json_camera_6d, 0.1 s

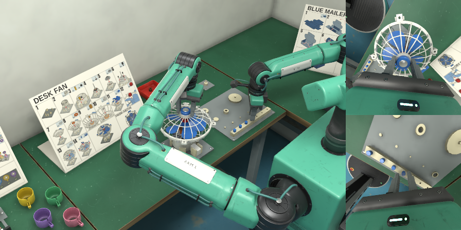R 326 0 1714, -1 76 65, 5 -65 76, 22. L 47 -13 1533, -1 76 65, -94 -22 24, 41. Base. Camera 1168, 1 -76 -65
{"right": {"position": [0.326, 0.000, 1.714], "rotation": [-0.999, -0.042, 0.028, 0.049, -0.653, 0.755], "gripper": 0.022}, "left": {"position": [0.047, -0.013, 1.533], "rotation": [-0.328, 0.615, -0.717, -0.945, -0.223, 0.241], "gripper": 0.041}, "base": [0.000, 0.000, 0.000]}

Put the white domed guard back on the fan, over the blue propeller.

{"right": {"position": [0.326, 0.001, 1.715], "rotation": [-0.999, -0.042, 0.028, 0.049, -0.653, 0.755], "gripper": 0.022}, "left": {"position": [0.047, -0.012, 1.534], "rotation": [-0.328, 0.613, -0.719, -0.945, -0.223, 0.240], "gripper": 0.032}, "base": [0.000, 0.000, 0.000]}
